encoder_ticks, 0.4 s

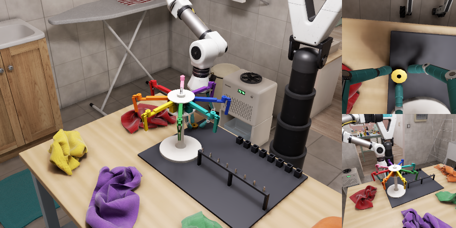R joints 81 56 -123 129 52 -64 25, 421 -214 27, 10 -1 -99, 50 87 5, 34, tips 0 -22 200, 22 12 199, -20 12 200. Torso joints 488. Base. Camera 1308 514 803, -61 -58 -54, -69 72 0
2972,2685,654,3515,2637,1324,2331,34,0,-22,200,22,12,199,-20,12,200,488,0,0,2048

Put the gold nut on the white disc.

2963,2681,653,3503,2630,1332,2330,11,0,-14,198,13,8,198,-10,6,198,488,0,0,2048
